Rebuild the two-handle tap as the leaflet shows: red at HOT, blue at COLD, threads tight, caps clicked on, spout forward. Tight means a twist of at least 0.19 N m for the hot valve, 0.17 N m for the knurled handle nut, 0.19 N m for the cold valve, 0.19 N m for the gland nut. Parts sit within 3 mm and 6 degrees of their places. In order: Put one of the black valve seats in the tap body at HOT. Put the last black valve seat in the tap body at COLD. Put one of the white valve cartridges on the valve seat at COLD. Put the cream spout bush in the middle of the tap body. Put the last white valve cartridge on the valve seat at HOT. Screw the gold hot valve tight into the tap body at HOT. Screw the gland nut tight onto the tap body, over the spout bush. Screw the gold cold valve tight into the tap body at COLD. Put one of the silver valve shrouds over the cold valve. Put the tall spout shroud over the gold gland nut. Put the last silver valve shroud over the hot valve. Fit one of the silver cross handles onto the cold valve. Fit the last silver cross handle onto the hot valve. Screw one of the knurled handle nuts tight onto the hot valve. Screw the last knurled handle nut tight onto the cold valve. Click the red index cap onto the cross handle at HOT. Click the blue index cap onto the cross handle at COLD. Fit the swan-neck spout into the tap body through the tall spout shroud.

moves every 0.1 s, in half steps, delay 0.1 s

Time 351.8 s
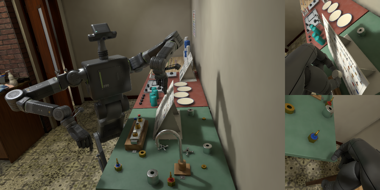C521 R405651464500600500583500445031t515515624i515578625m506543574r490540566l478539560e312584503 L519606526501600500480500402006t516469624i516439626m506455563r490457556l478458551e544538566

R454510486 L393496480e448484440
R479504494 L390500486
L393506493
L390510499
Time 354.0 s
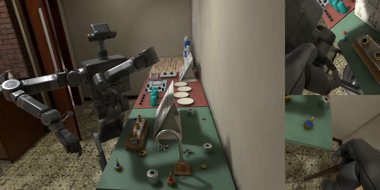C521 R393653461500600500583500445031t515515624i515578625m506543574r490540566l478539560e310573507 L442622527500600500481500402006t516469624i516439626m506455563r490457556l478458551e503552525

hold
hold
hold
B500500504
B500500513
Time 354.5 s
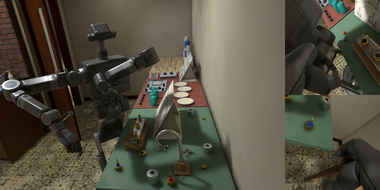C521 R394653461501600500583500445031t515515624i515578625m506543574r490540566l478539560e310574507 L442623527500600500481500402006t516469624i516439626m506455563r490457556l478458551e504552526

B500500524
B500500534
Lt503487496 B501500543
B501500553
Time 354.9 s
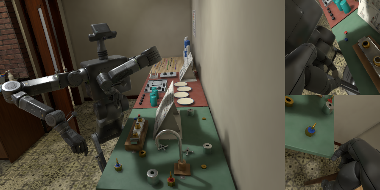C521 R405653458501600500588500453031t515515624i515578625m506543574r490540566l478539560e318574495 L447623529500600500491500400006t516469624i516439626m506455563r490457556l478458551e508552533

B501499561
B501499567
B501500571
B501500576
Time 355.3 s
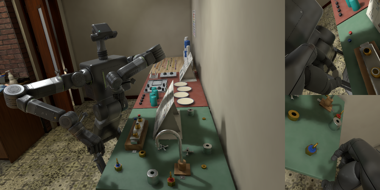C521 R426653455500600500595500469031t515515624i515578625m506543574r490540566l478539560e330574479 L455623532500600500508500400006t517469624i516439626m506455563r490457556l478458551e514552544

B501500579
B501500580
Lt500487496 B501500580
B501499576
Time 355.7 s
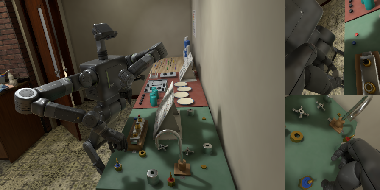C521 R455653458500600500600500492031t515515624i515578625m506543574r490540566l478539560e356574459 L465623539500600500532500405006t517469624i516439626m506455563r490457556l478458551e519552565

B501499573
B500500569
B500500562
B501500555
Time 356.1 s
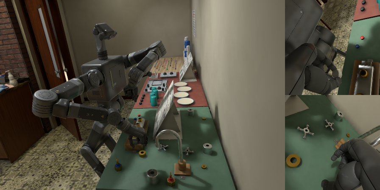C521 R480653465500600501599500514031t515515624i515578625m506543574r490540566l478539560e384574445 L472623547500600500551500414006t517468624i516439626m506455563r490457556l478458551e519552585

B501500546
B500500538
B500500528
B500500517
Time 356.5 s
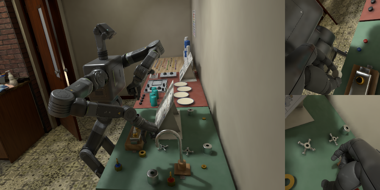C521 R494653473500600501596500527031t515515624i515578625m506543574r490540566l478539560e403574440 L476623553500600500562500422006t517468624i516439626m506455563r490457556l478458551e517552598

hold
hold
L499502502 B500500500
L499518504e507526498
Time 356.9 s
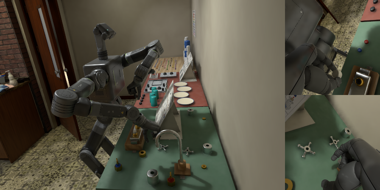C521 R496653474500600501596500529031t515515624i515578625m506543574r490540566l478539560e408574439 L476623554500600500564500423006t517468624i516439626m506455563r490457556l478458551e516553600

L501540506500498500500e516556500
L502566507500496500500e522592502
L502586507500496500500e522616505
L499596507500496500500e512632510
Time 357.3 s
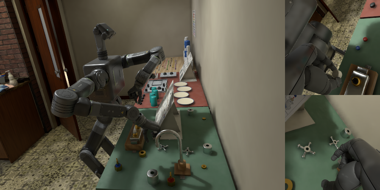C521 R496653474500600500596500529031t515515624i515578625m506543574r490540566l478539560e408573439 L476636555500600500565500424006t517468624i516439626m506455563r490457556l478458551e520570601

L499596507500496500500e501632511
L499582504e494606511
L499562504e489576504
L499536502e492550507
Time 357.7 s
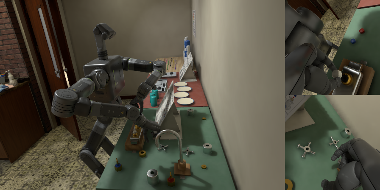C521 R496653475500600501596500529031t515515624i515578625m506543574r490540566l478539560e408574439 L476652556500600500567500426006t517468624i516439626m506455563r490457556l478458551e520589603

L499516502e493532502
L500508503t500488497i502515495e495524503
L500506503e494520501
hold
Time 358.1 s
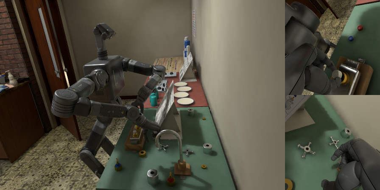C521 R496653474500600501596500529031t515515624i515578625m506543574r490540566l478539560e408573439 L476656556500600500567500426006t516469624i516440626m506455563r490457556l478458551e519598604

hold
Lt500486496i501513495
hold
L499500502
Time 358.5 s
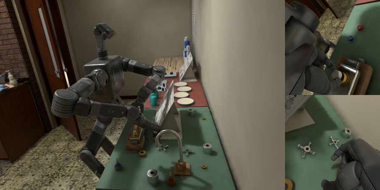C521 R496653474500600501596500529031t515515624i515578625m506543574r490540566l478539560e408573439 L476657556500600500567500426007t515469625i516440626m506455563r490457556l478458551e518599604

L497500500e497510497
L495500496e494518498
L497502497e493522499
L497504500e493520499
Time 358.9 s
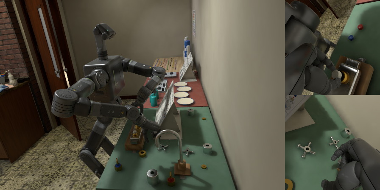C521 R496653475500600501596500529031t515515624i515578625m506543574r490540566l478539560e408574439 L475657555500600500567500426007t515469625i516440625m506455563r490457556l478458551e518601604

hold
hold
hold
L502500501
L502502501
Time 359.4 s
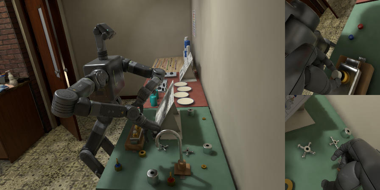C521 R496653474500600501596500529031t515515624i515578625m506543574r490540566l478539560e408574439 L475658555500600500567500426007t515469625i516440625m506455563r490457556l478458551e517604604

L502504501
L500504503
L500506503
L500506503
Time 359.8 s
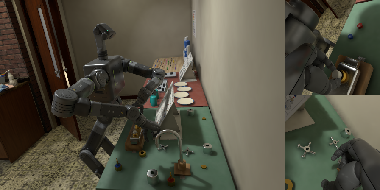C521 R496653474500600501596500529031t515515624i515578625m506543574r490540566l478539560e408574439 L476659555500600500567500426007t515469625i516440625m506455563r490457556l478458551e517604604

L500506503
L499506502
L499498502
hold
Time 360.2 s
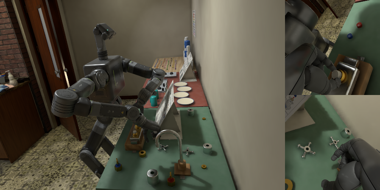C521 R496653475500600501596500529031t515515624i515578625m506543574r490540566l478539560e408574439 L476660555500600500567500426007t515469625i516440625m506455563r490457556l478458551e517605604

hold
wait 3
Lt501490497i501509497
Lt500497499i500503499
Lt500501500i500499500
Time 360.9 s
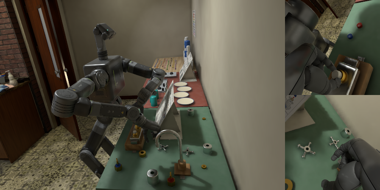C521 R496653474500600501596500529031t515515624i515578625m506543574r490540566l478539560e408574439 L476659555500600500567500426007t515469625i516440625m506455563r490457556l478458551e517604604

Lt500502500i500499500
Lt500502500i500498500
Lt500502500i500498500
Lt500505500i500494500m500500502r500501502l500500501
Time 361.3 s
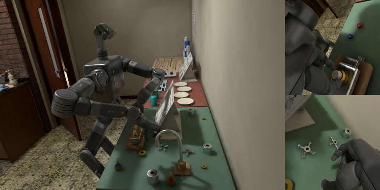C521 R496653474500600501596500529031t515515624i515578625m506543574r490540566l478539560e408574439 L475659555500600500567500426010t515472625i515438626m506455563r490457556l478458551e517604604

Lt500504500i499494500m500501505r500502504l501502503
Lm500501504r501503505l501503504
Li500498500m500501507r500501506l500501504
Lm500500504r500500504l500501503
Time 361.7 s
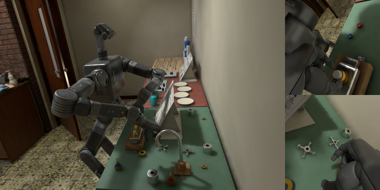C521 R496653474500600501596500529031t515515624i515578625m506543574r490540566l478539560e408574439 L475659555500600500567500426017t515476625i515431626m506456567r490460560l478461555e517604604

Lm500499504r500499503
Lm500500502r500500502l501500502
Lm500500502r500500502l501500502
Lm500500502
Lm500500502r500501501l500500502
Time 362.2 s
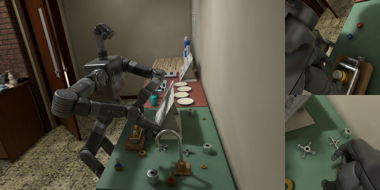C521 R496653474500600501596500529031t515515624i515578625m506543574r490540566l478539560e408574439 L475659555500600500567500426018t515476625i515431626m506456573r490459565l479461559e517604604

Lr500501501l500500501
R502492501 L502492501t500503500i499497500
R501468498500498500500 L508466506500504500500t500508500i499492500
R503440490500494500500 L517440511500512500500t500511500i500489500
R509418476500488500500 L536428522498526499500
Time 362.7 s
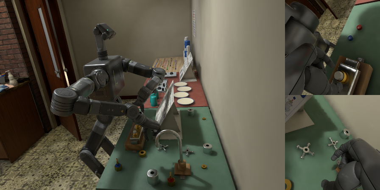C521 R497647473500600501595500531031t515515624i515578625m506543574r490540566l478539560e406570439 L477653556500600500564500423028t515483625i515423626m507457574r490460566l479461559e518601605

R515406463499484502500 L554426531500538500500e521428509
R519406451499478502500 L565432537500546500500e523400513
R524412442500472500500 L571440539500550500500e519378518
R526422433500468500500e504514495 L573446541500550500500e509374520
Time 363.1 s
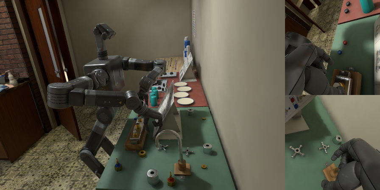C521 R499631465500600500591501542031t515515624i515578625m506543574r490540566l478539560e404565440 L488640562500600499541499409034t515487625i515419626m506457574r490460566l479461559e522588607

R528434425500464500500e534572489 L573448541500550500500e502378523
R530452416500460500500e561616488 L576452543501552498500e491384526
R535472412500458500500e589622495 L577454542501554498500e483388527
R532510410499458502500 L578456543502556501500e479402535
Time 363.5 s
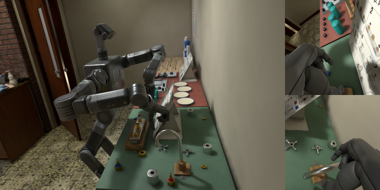C521 R506618445501600501574499567031t515515624i515578625m506543574r490540566l478539560e416584438 L506629571500600499500499400034t515487625i515419626m506457574r490460566l479461559e522556615

R530542421499460502500 L577458545502556501500e478416544
R525572440497470503500 L574460545500554500500e483442553
R519588454496476502500 L576462546500554497500e481448559
R512600466496484502500 L576464546501556498500e477450564
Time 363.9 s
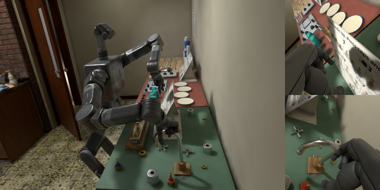C521 R511628432500600502558498582031t515515624i515578625m506543574r490540566l478539560e430595440 L521622578499600499466499406034t515487625i515419626m506457574r490460566l479461559e519545624

R506606477497488500500 L576464543500558500500e479466570
R504608485497492500500 L576466543500556500500
R502604491 L577470545500556497500
R501594496497498500500 L579474546500558497500e485516591
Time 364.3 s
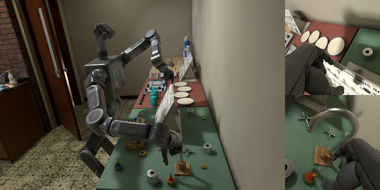C521 R512651427500600501551499586031t515515624i515578625m506543574r490540566l478539560e438602444 L537615587499600500431499427034t515487625i515419626m506457574r490460566l479461559e515538640

R500574500 L579476546498558499500
R499542502 L580482547500558500500
L576490543500554497500
L560504533500544497500
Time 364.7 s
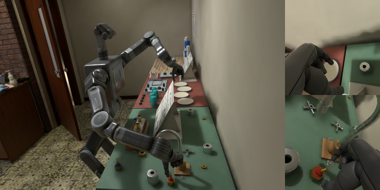C521 R513664426500600500550500587031t515515624i515578625m506543574r490540566l478539560e442608446 L554611596499600500408499462034t515487625i515419626m506457574r490460566l479461559e511541659

L538516523498530499500
L518514512
hold
hold
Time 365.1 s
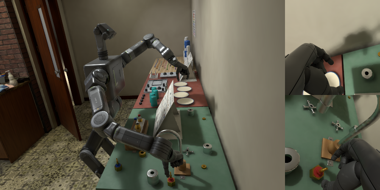C521 R513664426500600500550500587031t515515624i515578625m506543574r490540566l478539560e442608446 L562613600500600500402500479034t515487625i515419626m506457574r490460566l479461559e509546667

L496498502500500500500
hold
hold
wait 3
R497494503 L497498500
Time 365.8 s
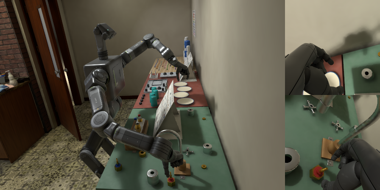C521 R513664426500600500550500586031t515515624i515578625m506543574r490540566l478539560e441608446 L562613600500600500402500479034t515487625i515419626m506457574r490460566l479461559e509546667

hold
R499496502
hold
hold
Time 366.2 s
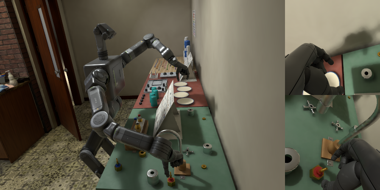C521 R513664426500600500550500586031t515515624i515578625m506543574r490540566l478539560e441608446 L562613600500600500402500479034t515487625i515419626m506457574r490460566l479461559e509546667

R499508504
R499526504
R499538504500502500500
R499542504
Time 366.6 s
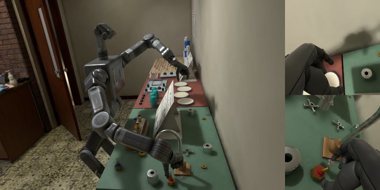C521 R513669427500600500551500586031t515515624i515578625m506543574r490540566l478539560e443610448 L562613600500600500402500479034t515487625i515419626m506457574r490460566l479461559e509546667

R499542504
R499544504
R497538503
R499528502
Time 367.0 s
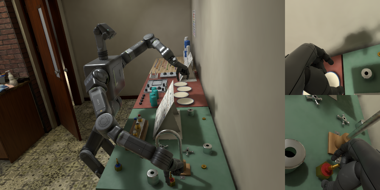C521 R513677427500600500551500586031t515515624i515578625m506543574r490540566l478539560e445612449 L562613600500600500402500479034t515487625i515419626m506457574r490460566l479461559e509546667

R499514502
hold
hold
Rt500501500
Rt500506500i500495500
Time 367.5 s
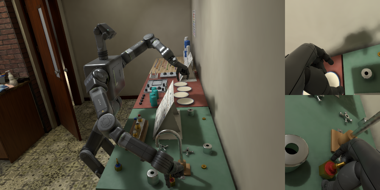C521 R513681427500600500551500586031t515515624i515578625m506543574r490540566l478539560e447614451 L562613600500600500402500479034t515487625i515419626m506457574r490460566l479461559e509546667

hold
Ri500495500
Rt500504500i500495500
Ri500495500
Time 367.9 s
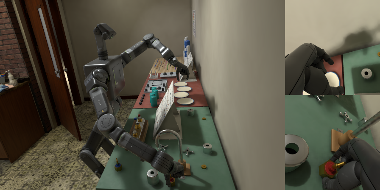C521 R513681427500600500551500586022t515521624i515573625m506543574r490540566l478539560e447614451 L562613600500600500402500479034t515487625i515419626m506457574r490460566l479461559e509546667

Rt500504500i500495500
Rt500501500i500495500
R499498502t500504499i500495499
Rt500512497i501488497m500500497r500500498l501501498
Rt501520495i502482494r500500497
Ri503482494m500500497l501500497
Rt502520495i503481495m500500497r500500497l501500497
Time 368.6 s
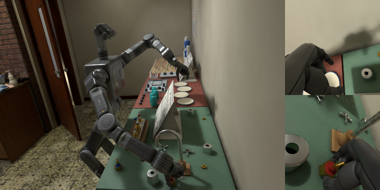C521 R513681427500600500551500586017t515524624i515568625m506543572r490540564l479539558e447614451 L562613600500600500402500479034t515487625i515419626m506457574r490460566l479461559e509546667

Rm500500497r500500497
Rm500500497r500500497l500500498
Ri502481494m500500497r500500497l500500498
R499480502
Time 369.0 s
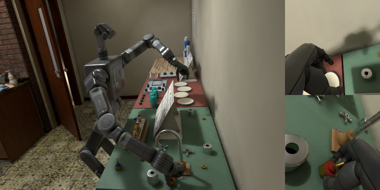C521 R513681427500600500551500586017t515524624i516568625m506543568r490540561l479539555e447614451 L562613600500600500402500479034t515487625i515419626m506457574r490460566l479461559e509546667

R499456502m500500497r500501497l500501498
R499442502
R497444503
R497462503m500501498r500501499l500501498
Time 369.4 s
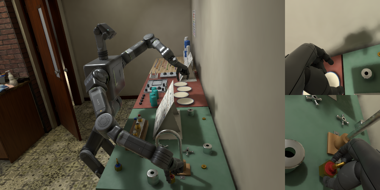C521 R513674427500600500551500586017t515524624i515568625m506544565r490540558l478540553e444612449 L562613600500600500402500479034t515487625i515419626m506457574r490460566l479461559e509546667

R497482503
hold
Rr500501499
hold
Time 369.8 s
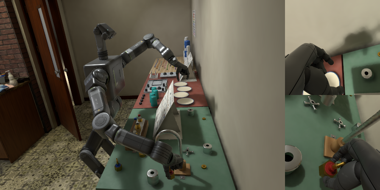C521 R513670427500600500551500586017t515524624i515568625m506544563r490541557l478541551e442610448 L562613600500600500402500479034t515487625i515419626m506457574r490460566l479461559e509546667

B500500495
B500500483
R499496502 B500500468
B500500453
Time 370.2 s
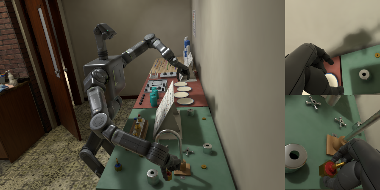C521 R505669423500600500555500583017t515524624i515568625m506544563r490542556l478541551e436610447 L563613593500600500401500484034t515487625i515419626m506457574r490460566l479461559e514546663

B500500442
B500499434
B500499431
B500500433
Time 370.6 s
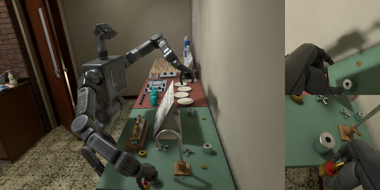C521 R475669411500600500570500572017t515524624i515568625m506544563r490542556l478541551e412610448 L564613567500600500400500503034t515487625i515419626m506457574r490460566l479461559e529546645

B500500437
B500500447
B500500461
B500500476
